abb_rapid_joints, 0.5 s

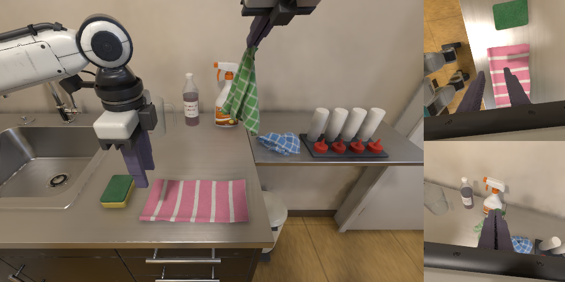R joints 116 25 -86 77 75 -74 -134, 675 -98 1289, 76 12 -64, 16 -99 1, 2. L joints 102 35 -86 99 101 -99 -26, 451 145 1068, 0 0 -100, 100 -2 0, 40. Torso joints 396. Base. Head 0 37. Camera 157 0 1379, 80 0 -60, 0 -100 0
T_ROB_R: MoveAbsJ [116.3,25.0,-86.3,77.2,74.9,-73.7,-134.0], vmax, fine, tool0;
T_ROB_R: g_MoveTo 2.3;
T_ROB_L: MoveAbsJ [101.5,35.3,-85.6,99.3,101.0,-99.4,-25.9], vmax, fine, tool0;
T_ROB_L: g_MoveTo 39.8;
Set_torso [396.0];
Set_base [0.0,0.0,0.0];
Set_head [0.0,37.2];

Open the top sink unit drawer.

T_ROB_R: MoveAbsJ [115.8,21.8,-85.8,73.9,75.2,-73.0,-135.6], vmax, fine, tool0;
T_ROB_R: g_MoveTo 3.6;
T_ROB_L: MoveAbsJ [101.5,36.5,-85.5,100.2,101.0,-99.5,-25.2], vmax, fine, tool0;
Set_base [-2.0,0.0,-1.0];
